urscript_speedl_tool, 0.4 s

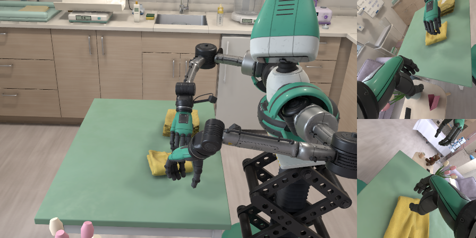R 46 754 1221, 0 100 -1, -8 -1 -100, 38, tips 14 20 124, 21 73 125, 4 73 125, -13 74 122, -28 76 109. L 43 663 918, 1 100 0, 62 0 -78, 39, tips 15 -20 124, 21 -74 125, 4 -74 125, -12 -75 122, -27 -76 109. Base. Camera 850, 1 46 89, 100 -3 0

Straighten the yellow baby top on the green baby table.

speedl(in_tool([0.010, 0.015, 0.005, 0.00, 0.00, -0.32]), a=5) # right
rq_move(153) # right
set_thumb([0.000, 0.000, 0.000]) # right
set_index([0.000, 0.000, 0.000]) # right
set_middle([0.000, 0.000, 0.000]) # right
set_ring([0.000, 0.000, 0.000]) # right
set_little([0.000, 0.000, 0.000]) # right
speedl(in_tool([0.000, 0.000, 0.000, 0.00, 0.00, 0.00]), a=5) # left
rq_move(151) # left
set_thumb([0.000, 0.000, 0.000]) # left
set_index([0.000, 0.000, 0.000]) # left
set_middle([0.000, 0.000, 0.000]) # left
set_ring([0.000, 0.000, 0.000]) # left
set_little([0.000, 0.000, 0.000]) # left
set_base([0.000, 0.000, 0.000])
